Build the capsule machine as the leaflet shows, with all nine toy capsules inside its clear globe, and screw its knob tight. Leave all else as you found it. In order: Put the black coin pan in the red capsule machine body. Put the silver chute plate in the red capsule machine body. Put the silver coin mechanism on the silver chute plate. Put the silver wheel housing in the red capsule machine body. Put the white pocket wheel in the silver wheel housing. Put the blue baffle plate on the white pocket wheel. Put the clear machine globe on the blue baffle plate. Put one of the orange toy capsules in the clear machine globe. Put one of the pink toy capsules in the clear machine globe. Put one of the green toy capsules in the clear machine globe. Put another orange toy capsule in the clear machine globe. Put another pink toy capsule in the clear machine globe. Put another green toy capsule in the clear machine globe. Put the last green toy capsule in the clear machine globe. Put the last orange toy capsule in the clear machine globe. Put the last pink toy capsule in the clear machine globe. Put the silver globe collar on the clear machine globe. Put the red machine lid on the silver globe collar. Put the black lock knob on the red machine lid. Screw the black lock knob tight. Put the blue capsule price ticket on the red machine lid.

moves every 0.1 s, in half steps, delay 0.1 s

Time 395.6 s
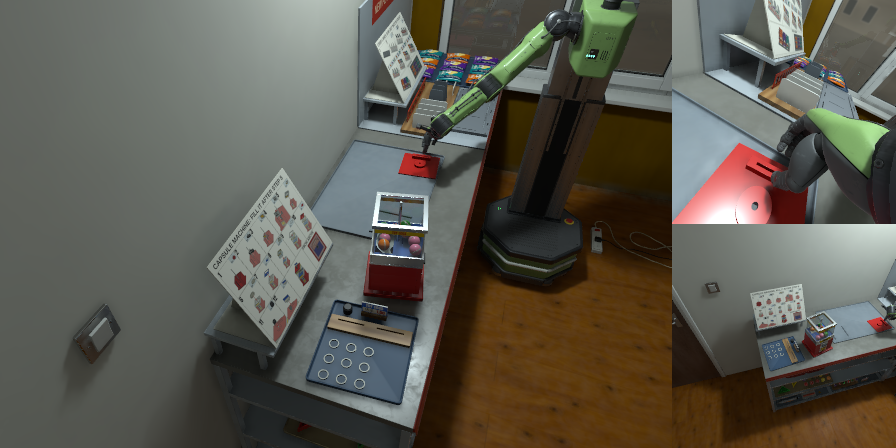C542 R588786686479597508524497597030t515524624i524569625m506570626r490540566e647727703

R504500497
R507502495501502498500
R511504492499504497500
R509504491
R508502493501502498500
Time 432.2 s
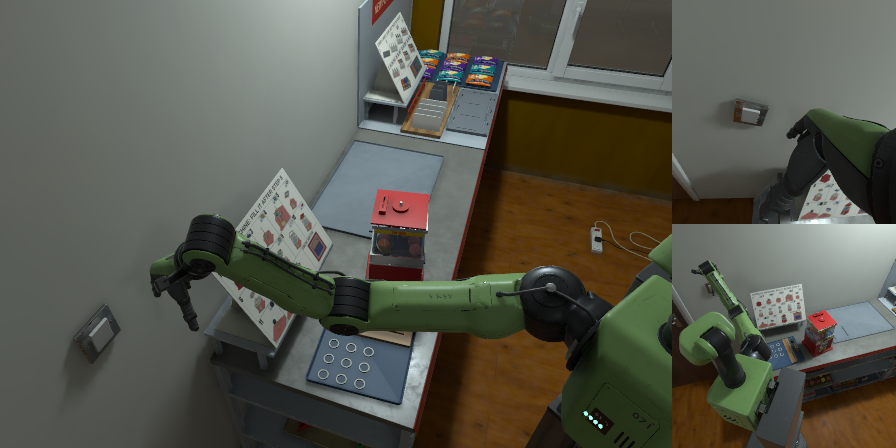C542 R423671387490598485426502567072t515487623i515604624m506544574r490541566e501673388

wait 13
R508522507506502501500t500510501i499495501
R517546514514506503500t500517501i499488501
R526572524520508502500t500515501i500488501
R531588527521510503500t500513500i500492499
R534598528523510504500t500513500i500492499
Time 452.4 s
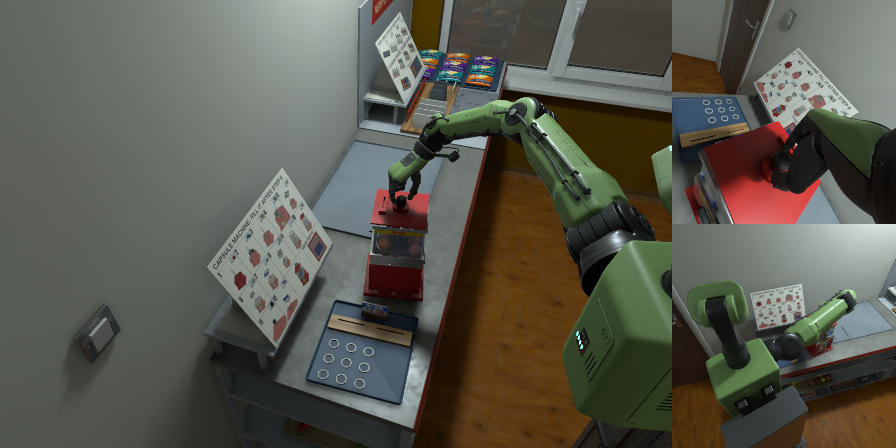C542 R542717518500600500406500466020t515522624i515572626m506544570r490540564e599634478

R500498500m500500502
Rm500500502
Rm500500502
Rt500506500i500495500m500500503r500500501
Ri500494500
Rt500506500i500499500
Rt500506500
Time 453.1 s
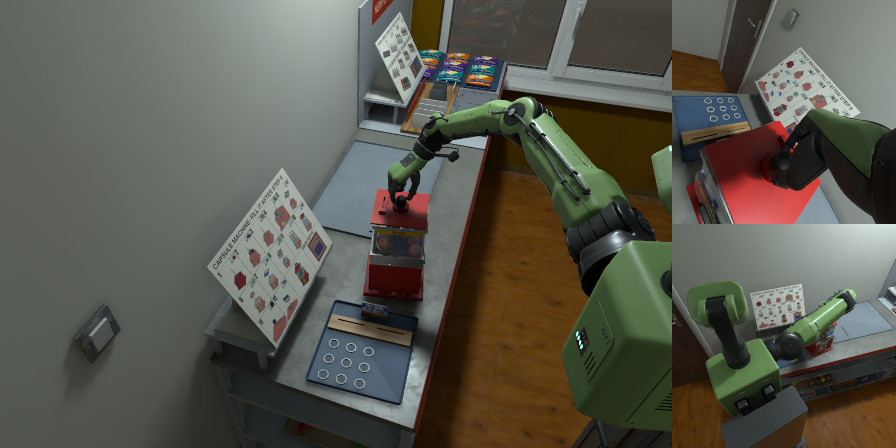C542 R542717518500600500406500466014t515527625i514570626m507543574r490540566e599634478

Rt500503499i501494499
Rt501506498i502489498m500500498r500500498
Rt501508497i502486497m500500497r500500497
Rm500500497r500500497
Ri501489498m500500497r500500497
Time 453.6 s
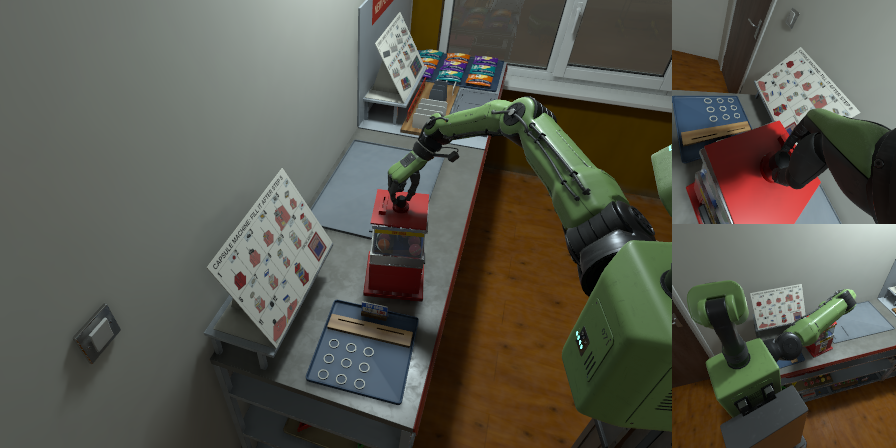C542 R542717518500600500406500466012t515528624i515568626m507543572r490540564e599634478

Rm500500497r500500497
Rm500500497r500500497
Ri501489497m500500497r500500497
hold
Rm500500497r500501497
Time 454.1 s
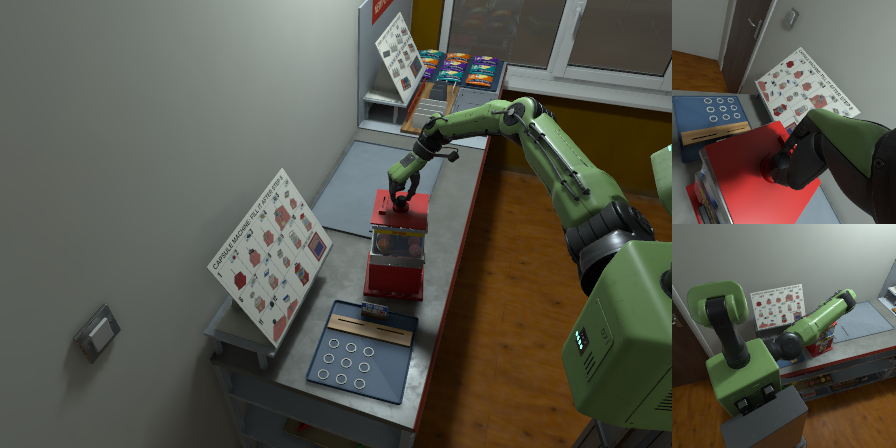C542 R542717518500600500406500466012t515528624i515568626m507543567r490540559e599634478

hold
Rm500500497
Rm500501498r500501499
hold
hold
Rm500501499r500501499
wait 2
Rt501504499i501496499m500499502r500499501
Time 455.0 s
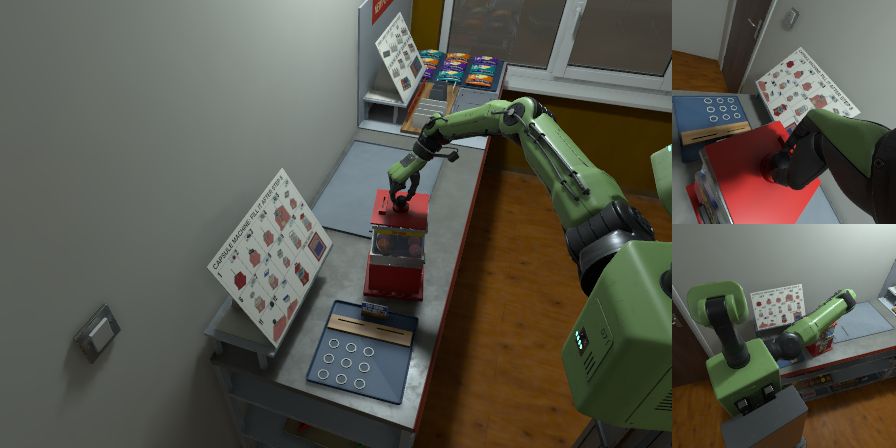C542 R542717518500600500406500466013t515528624i514568626m507545562r490543555e599634478

Rt500496500i500504500m500499503r500499503
Rt498495500i502504500
Rt492497500i507502500m500500502r500500503
Rt486502500i513497500m500500502
Rt485507500i515493500m500500502r500499502
Rt490509500i510492500m500500502
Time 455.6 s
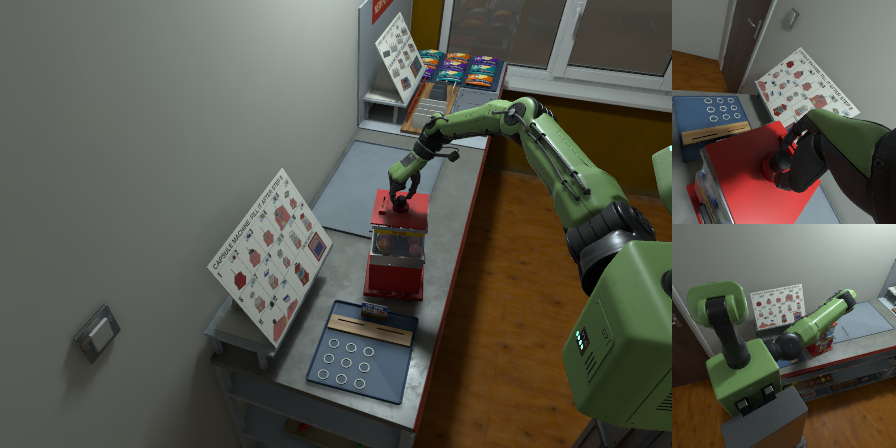C542 R542717518500600500406500466016t504526624i525570626m507544567r490542560e599634478

Rt498509500i503492499
Rt505510499i496491498m500500501r500500501
Rt508510499i494490498m500500501
Rt508506500i494493499
Rt508505500i495493498m500500501
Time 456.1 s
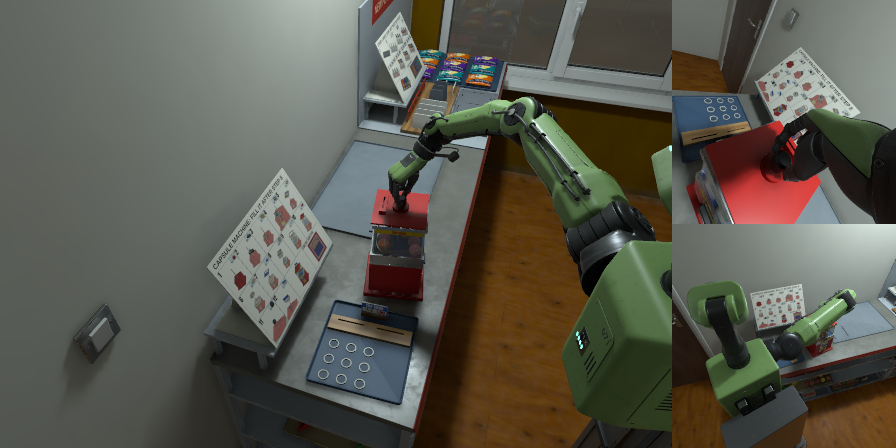C542 R542717518500600500406500466002t500536624i530562626m507544569r490541561e599634478

Rt509505499i495494497
Rt510505498i494494497r500500501
Rt511505498i493494497
Rt512506498i493493498
Rt511507498i493492498
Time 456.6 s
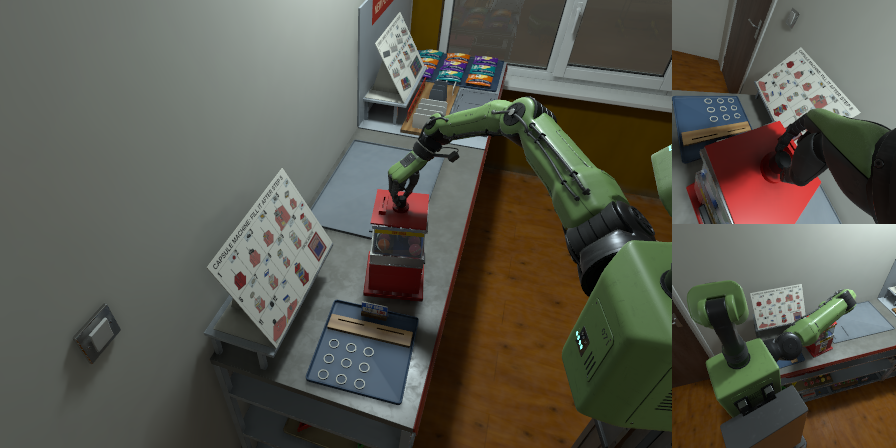C542 R542717518500600500406500465009t505531624i523567626m507544569r490541562e599634478

Rt510508498i494491498
Rt509510497
Rt504499500i497501500
Rt502496500i499503500
Rt501495500i500504500
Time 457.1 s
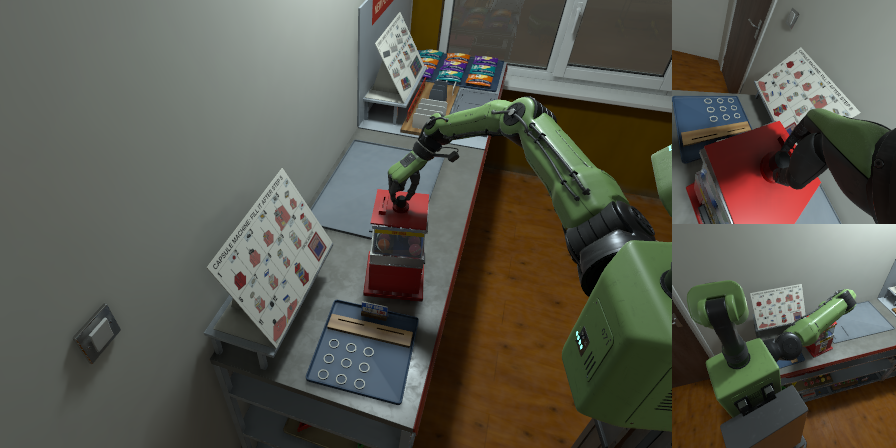C542 R542717518500600500406500465014t514528624i515570626m507544569r490541562e599634478

Rt496497500i505502500
Rt489501500i511499500
Rt484506500i515494500
Rt486508499i513492499
Rt494509499i505492499
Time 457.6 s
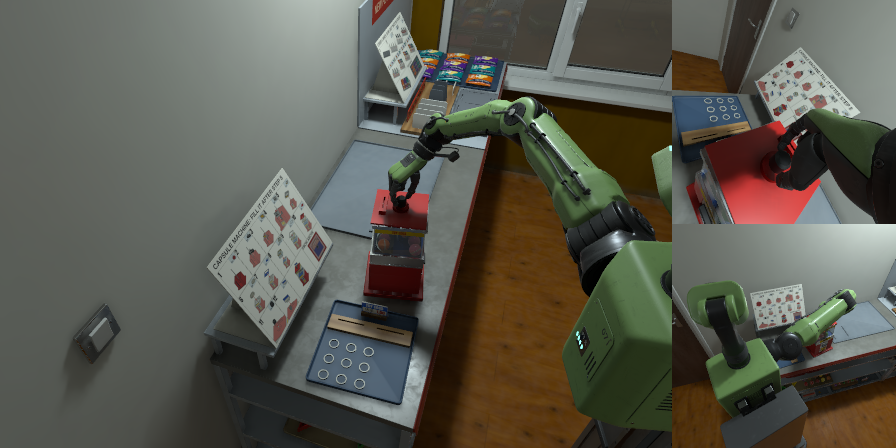C542 R542717518500600500406500466014t501528625i529569626m507544569r490541562e599634478

Rt503510500i498491499m500500501
Rt508510499i494490498
Rt509506500
Ri495493498
Rt509505500i495494498
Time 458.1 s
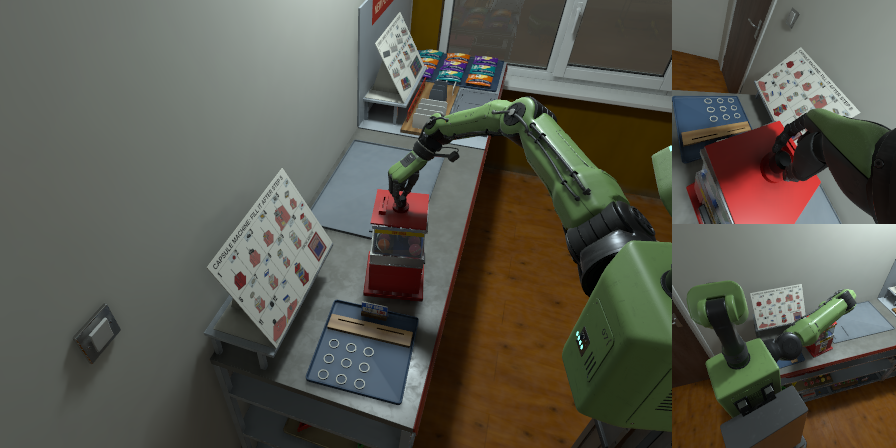C542 R542717518500600500406500466003t500535624i530562626m507544570r490541562e599634478

Rt510505499i494494498
Rt511505498i493494497
Rt512506498i493493497
Rt512507497i493492497
Rt511508498i494491498
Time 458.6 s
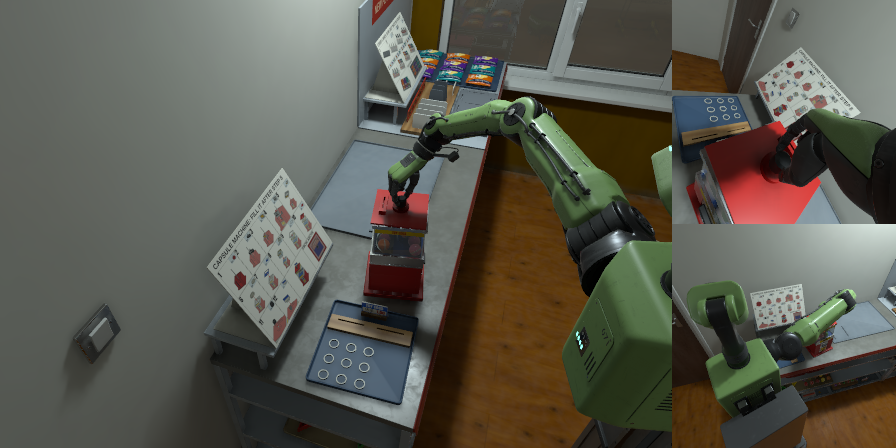C542 R542717518500600500406500465010t508530624i522567626m507544570r490541562e599634478

Ri495491498
Rt504500500i496500500
Rt502497500i498502500
Rt501495500i499504500
Rt498496499i502503499
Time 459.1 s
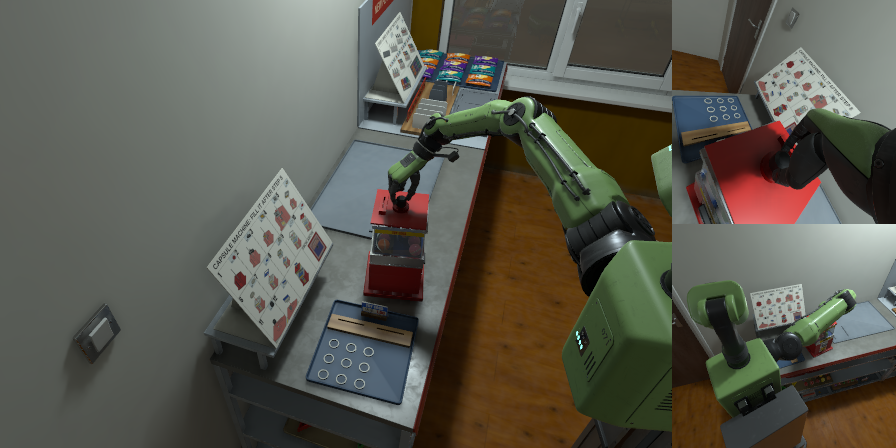C542 R542717518500600500406500465016t515527625i515571626m507544570r490541562e599634478

Rt491499499i508500499
Rt486504500i514496500
Rt485508500i515493500
Rt491509500i509492500
Rt499509500i501491499
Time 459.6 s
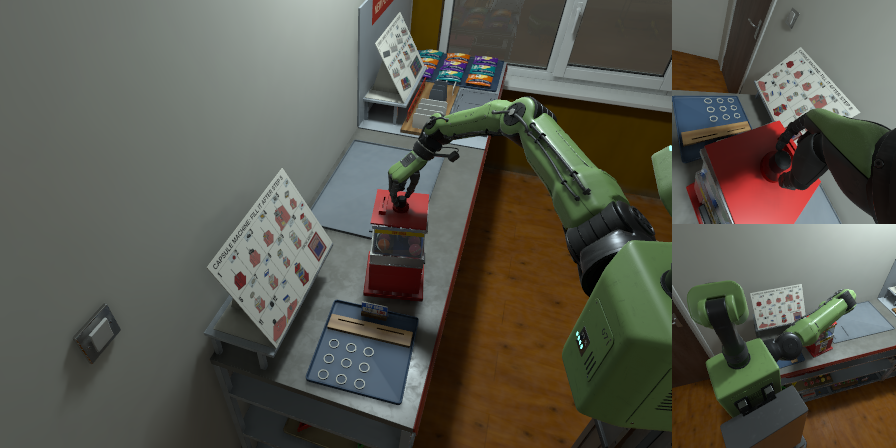C542 R542717518500600500406500466012t499529624i531567626m507544570r490541562e599634478

Rt506510499i495490498
Rt508510499i494490498
Rt508505500i495493499
Rt509505500i495494498
Rt510504499i495494497
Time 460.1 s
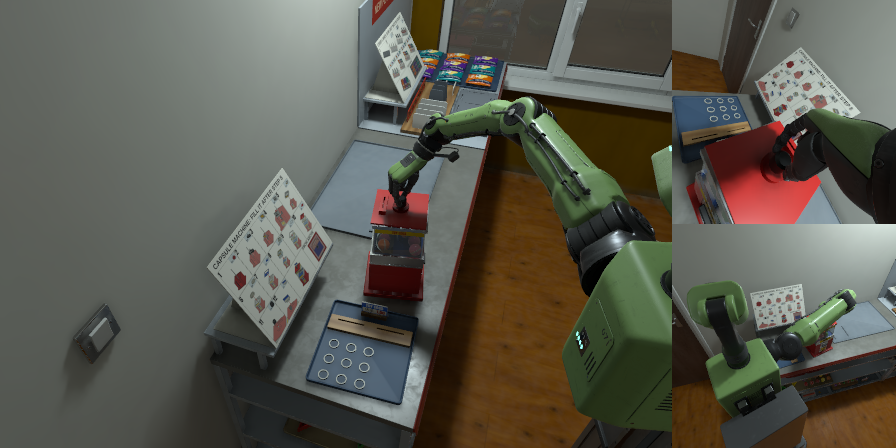C542 R542717518500600500406500466003t500535624i529563626m507544570r490541562e599634478

Rt511505498i494494497
Rt511505498i493494497
Rt511506498i492493498
Rt511508498i493492498
Rt510509498i494491498
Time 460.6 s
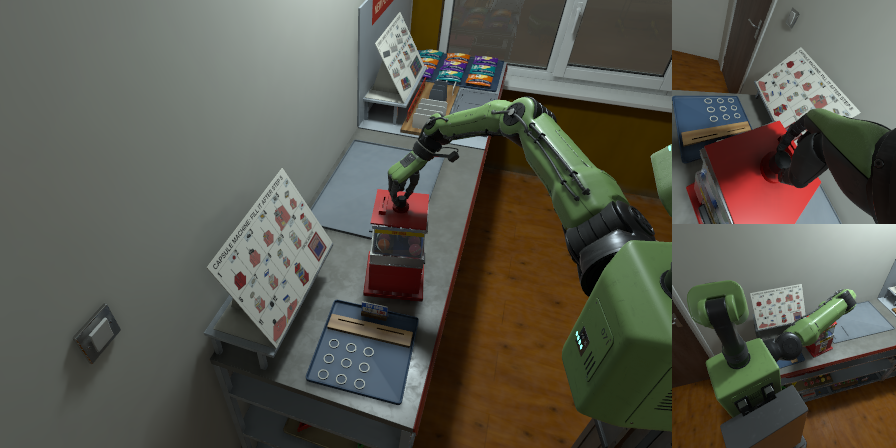C542 R542717518500600500406500465011t508530624i520568626m507544570r490541562e599634478

hold
Rt504498500i498501500
Rt501495500i499504500
Ri501503500
Rt494497500i506501500
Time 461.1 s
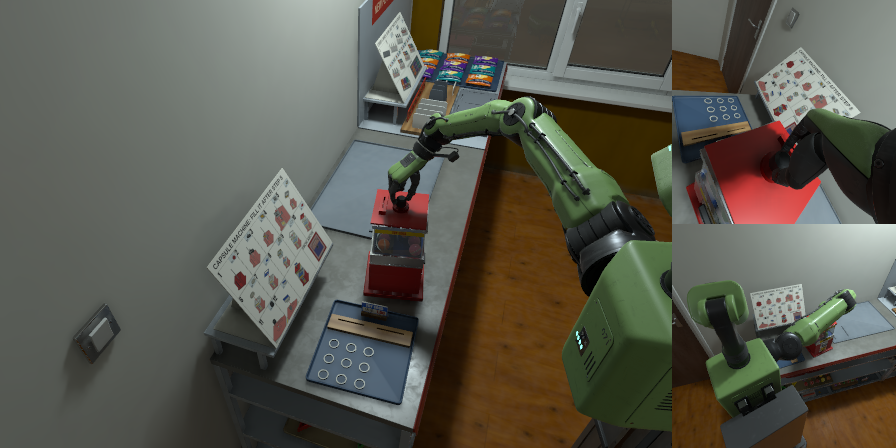C542 R542717518500600500406500465017t515526625i515572626m507544570r490541562e599634478

Rt487502500i512498500
Rt484506499i515494499
Rt488509499i511492499
Rt496509499i504492499
Rt504510500i497491499
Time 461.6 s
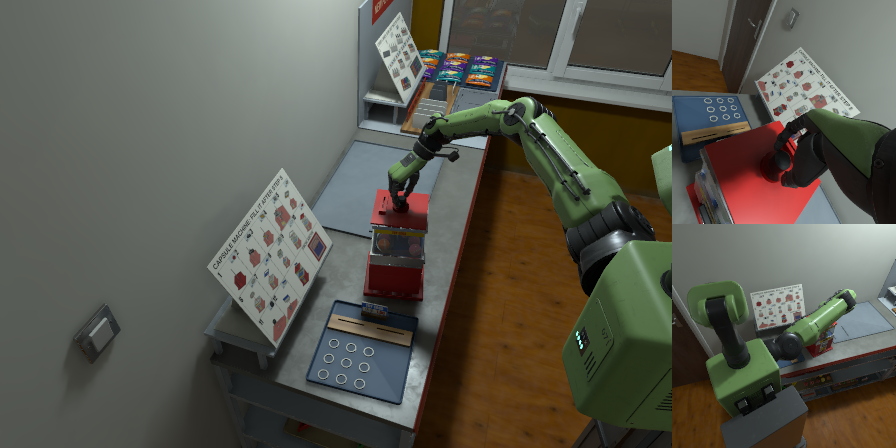C542 R542717518500600500406500466009t497531624i532565625m507544570r490541562e599634478

Rt508510499i494490498
Rt509506500
Ri495493498
Rt509505500i495494498
Rt510504499i494494498
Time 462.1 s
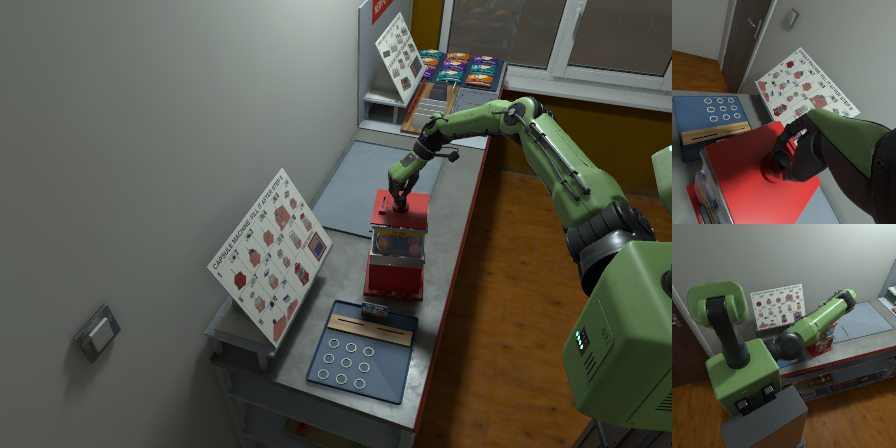C542 R542717518500600500406500465004t500535624i529563626m507544570r490541562e599634478

Rt511505499i493494498
Rt512506498i492493498
Rt512507497i493492497
Rt511508497i494491497
Rt509509497
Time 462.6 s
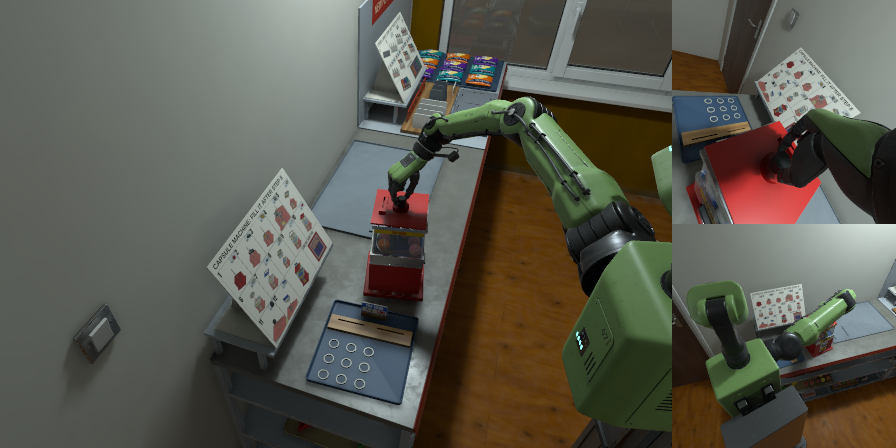C542 R542717518500600500406500465012t510529624i519568626m507544570r490541562e599634478

Rt504499500i497500500
Rt502496500i499503500
Rt501495500i499504500
Rt497497500i503503500
Rt490500500i510499500
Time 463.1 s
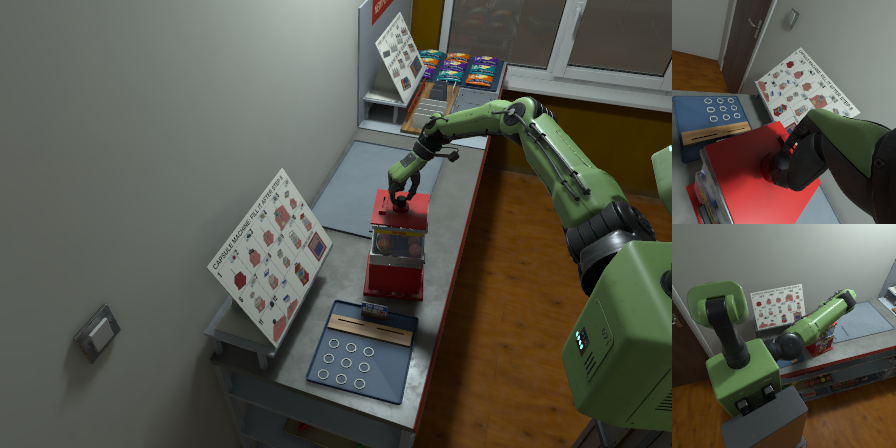C542 R542717518500600500406500466018t515525624i515572626m507544570r490541562e599634478

Rt485505500i515495500
Rt485508500i514492500
Rt493509500i507492500
R501500498t501510500i499491499
Rt507511499i494490498
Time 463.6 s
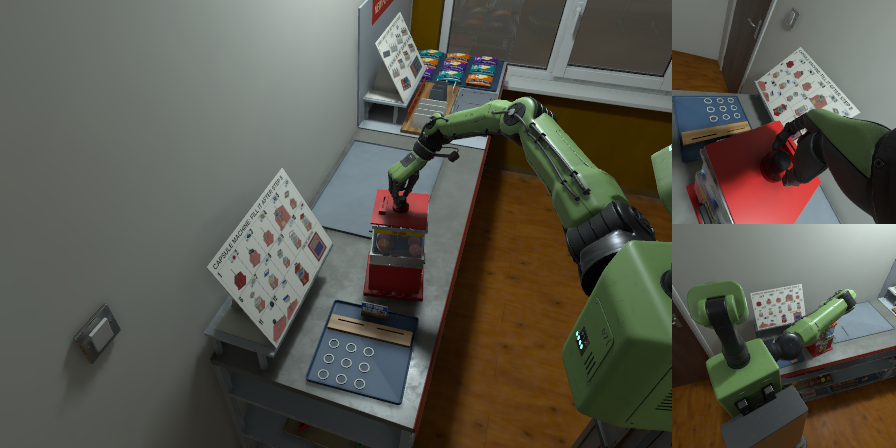C542 R542717518500600500406500466007t497532625i532564626m507544570r490541562e599634478

Rt508510499i494490497
Rt508505500i495493498
Rt509504500
Rt510504499i494494498
Rt511505498i493494497
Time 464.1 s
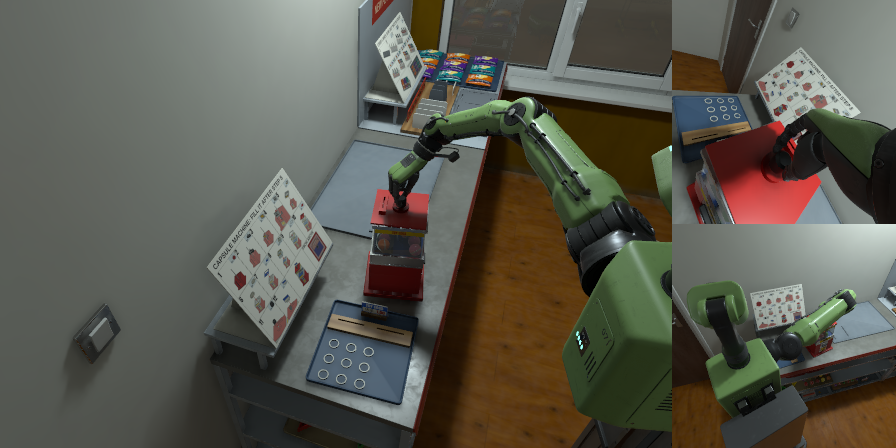C542 R542717518500600500406500465004t501534625i528563626m507544570r490541562e599634478

Rt512505498i493494497
Rt512507497i493493497
Rt511508497i493491497
Rt510509498
Ri497490498
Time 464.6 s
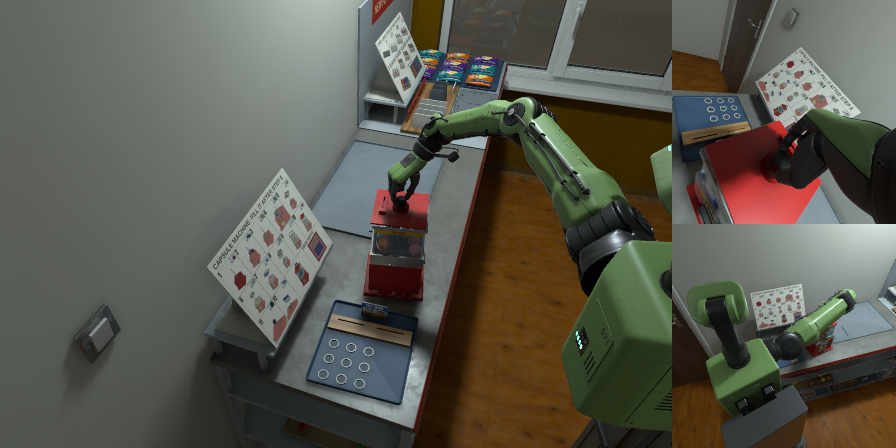C542 R542718518500600500406500465012t511529624i517569626m507544570r490541562e599634478

Rt503498500i498502500
Rt501495500i499504500
Rt499495500i502503500
Rt492498500i507501500
Rt486503500i513497500
